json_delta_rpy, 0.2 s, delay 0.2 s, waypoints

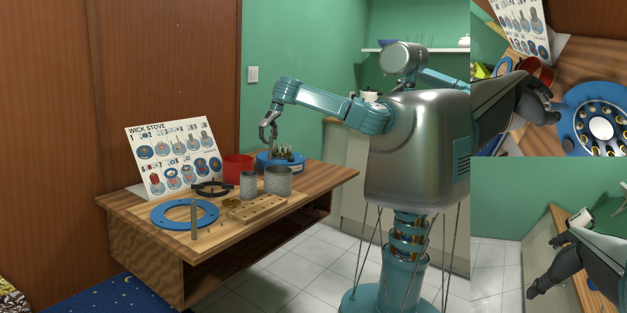R 424 -521 283, 0 0 -100, 88 -48 0, 96, tips 15 -12 123, 21 106 124, 4 106 125. L 576 252 169, -5 -30 -95, -15 -94 31, 33, tips 15 -23 124, 21 -71 125, 4 -71 125. Base. Camera -561 1283 538, 77 -56 -29, -58 -81 2

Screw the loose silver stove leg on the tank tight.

{"right": {"position": {"x": -0.6, "y": -0.4, "z": 0.6}, "rotation": {"roll": 0.1, "pitch": -0.2, "yaw": 0.0}}, "left": {"position": {"x": -1.4, "y": 0.1, "z": -0.1}, "rotation": {"roll": -3.9, "pitch": 0.9, "yaw": 43.4}, "grip": 0.20, "thumb": {"thumb_x": 0.1, "thumb_y": -6.7, "thumb_z": 0.0}, "index": {"index_x": 0.0, "index_y": 8.6, "index_z": 0.1}, "middle": {"middle_x": 0.0, "middle_y": 8.6, "middle_z": 0.1}}}
